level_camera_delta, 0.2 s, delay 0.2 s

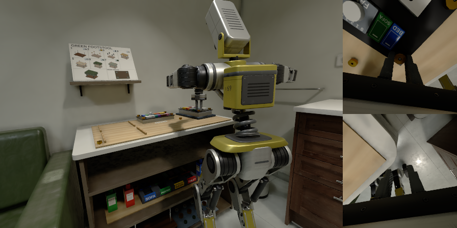R 497 148 1148, 0 100 0, 100 0 -1, 31. L 213 188 1208, 0 100 0, 85 0 -53, 22. Base. Camera 1075, -1 18 98, 100 4 0

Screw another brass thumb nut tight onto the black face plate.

R500500500 L500498500500500500509 B500500500
